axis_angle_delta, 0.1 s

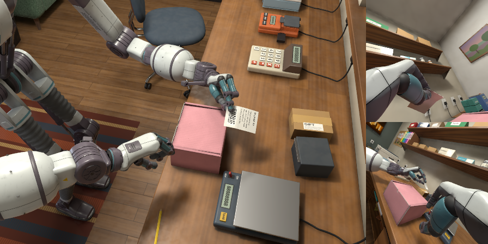R 599 -209 897, 36 34 -87, 64 59 50, 29, tips 22 24 153, 22 92 155, 9 54 93. L 760 18 941, 52 -81 -27, -31 11 -94, 0, tips 21 -51 152, 25 -67 155, 9 -56 80. Base. Camera 835 -764 1743, -19 63 -75, 96 29 0

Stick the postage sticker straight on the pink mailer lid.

right position: 0.0 0.0 0.0; gripper: 2.8; thumb: 0.0 0.0 0.0; index: 0.0 -0.1 0.0; middle: 0.0 0.0 0.0
left position: -3.1 -0.3 0.0; rotation: -0.98 -0.10 -0.19 2.6; thumb: 0.1 -0.4 -0.1; index: 0.0 0.5 -0.1; middle: 0.0 0.1 0.1
base: 0.0 0.0 0.0
